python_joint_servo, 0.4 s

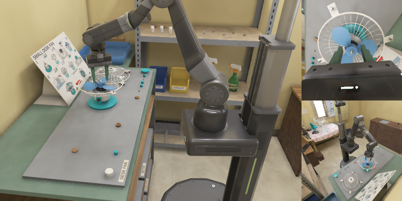R joints 12 38 76 -1 65 57, 571 -179 1012, 0 -1 -100, 93 36 0, 51. Torso joints 480. Base. Camera 338 989 1578, -1 -86 -51, -100 0 1
arm.servo_j([0.211, 0.667, 1.327, -0.009, 1.142, 0.991])
arm.gripper.move(0.051)
torso.move(0.480)
base.move(0.000, 0.000, 0.000)

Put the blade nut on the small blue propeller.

arm.servo_j([0.016, 0.574, 1.480, -0.010, 1.086, 1.186])
